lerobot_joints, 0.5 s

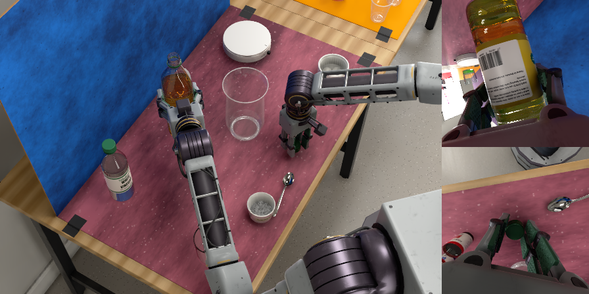R joints 83 -6 -108 58 -88 72 -135, 586 138 45, 1 -1 -100, -33 94 -1, 34. L joints 6 25 8 107 27 -44 -1, 703 423 200, 94 -1 -34, 1 100 0, 75. Torso joints 343. Camera -356 546 1527, 55 -12 -83, -25 -97 -3
{"right_j1.pos": 83.1, "right_j2.pos": -5.8, "right_j3.pos": -107.8, "right_j4.pos": 57.7, "right_j5.pos": -87.6, "right_j6.pos": 71.9, "right_j7.pos": -135.0, "right_grip.pos": 31, "left_j1.pos": 6.0, "left_j2.pos": 24.7, "left_j3.pos": 8.1, "left_j4.pos": 106.8, "left_j5.pos": 26.6, "left_j6.pos": -43.9, "left_j7.pos": -1.0, "left_grip.pos": 67, "t1.pos": 343.3}

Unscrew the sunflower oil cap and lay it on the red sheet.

{"right_j1.pos": 82.3, "right_j2.pos": -6.1, "right_j3.pos": -108.2, "right_j4.pos": 57.1, "right_j5.pos": -88.0, "right_j6.pos": 71.2, "right_j7.pos": -135.1, "right_grip.pos": 0, "left_j1.pos": 6.1, "left_j2.pos": 24.8, "left_j3.pos": 8.2, "left_j4.pos": 107.1, "left_j5.pos": 26.6, "left_j6.pos": -44.0, "left_j7.pos": -1.0, "left_grip.pos": 63, "t1.pos": 343.5}
